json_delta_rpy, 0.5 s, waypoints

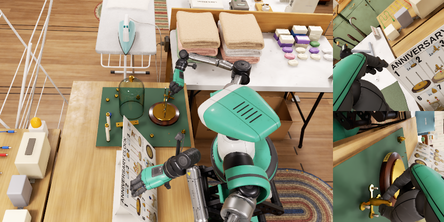R 304 -518 57, 56 15 -82, -27 96 0, 2, tips 15 33 124, 16 55 126, 6 44 69, -9 40 61, -21 39 55. L 436 239 339, 0 0 -100, -100 0 0, 96, tips 15 12 123, 21 -106 124, 4 -106 125, -13 -107 122, -28 -104 102. Base. Camera 482 803 1336, -8 -67 -73, -100 4 7

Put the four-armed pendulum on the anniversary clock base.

{"right": {"position": {"x": -13.2, "y": 69.0, "z": 68.0}, "rotation": {"roll": 1.9, "pitch": -0.5, "yaw": -10.1}, "grip": 0.00, "thumb": {"thumb_x": 0.7, "thumb_y": 7.6, "thumb_z": -1.9}, "index": {"index_x": 1.1, "index_y": -7.0, "index_z": -2.1}, "middle": {"middle_x": 0.0, "middle_y": 1.1, "middle_z": -3.9}, "ring": {"ring_x": -1.0, "ring_y": 1.2, "ring_z": -2.3}, "little": {"little_x": 0.1, "little_y": 1.0, "little_z": -1.6}}, "left": {"position": {"x": -0.5, "y": -0.2, "z": 0.8}, "rotation": {"roll": 0.1, "pitch": 0.1, "yaw": 0.0}}, "base": {"forward": -0.1, "left": 0.6, "turn_left": 0.0}}
